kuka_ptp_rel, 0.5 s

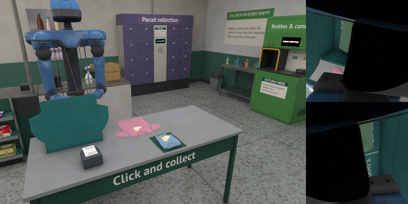R joints -28 -7 108 -4 -91 -62, 402 -65 92, 20 2 -98, 98 -1 20, 5. L joints -31 -5 106 -5 -90 -59, 403 42 93, 21 -2 -98, -98 0 -21, 4. Torso joints 806. Base. Camera 1963 -192 830, -84 43 -34, 46 89 -1

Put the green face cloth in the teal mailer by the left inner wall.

R: PTP_REL {A1 -1.84, A2 -2.82, A3 -2.98, A4 0.82, A5 3.45, A6 2.26}
R: GRIP(1.4)
L: PTP_REL {A1 -1.78, A2 -2.35, A3 -3.26, A4 1.35, A5 2.64, A6 2.18}
L: GRIP(0.9)
